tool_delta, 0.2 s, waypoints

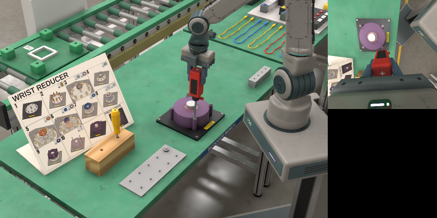R 114 909 1419, 0 100 0, 85 0 -52, 42. Base. Camera 1152, 0 59 81, 100 0 0

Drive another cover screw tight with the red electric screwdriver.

R500501498499501500490 B500500500
